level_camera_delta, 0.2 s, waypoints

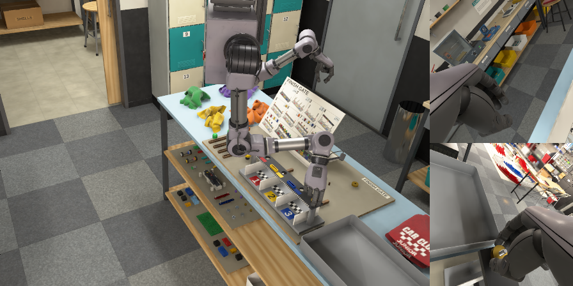R 422 1043 1166, 0 100 0, -24 0 -97, 20, tips 16 29 124, 22 64 125, 5 65 125, -12 42 57, -28 39 51. L 561 879 1851, 0 100 0, -100 0 1, 17, tips 15 -31 124, 22 -62 126, 5 -63 125, -11 -40 66, -27 -38 59. Base. Camera 1203, 2 57 82, 100 -4 0

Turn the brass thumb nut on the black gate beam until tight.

R498500500500500500501t495499500i500501500m500501500r500500501l500500502 L500500499500500500501t500499500i501499500m500500500r500500499l500500500 B499500500
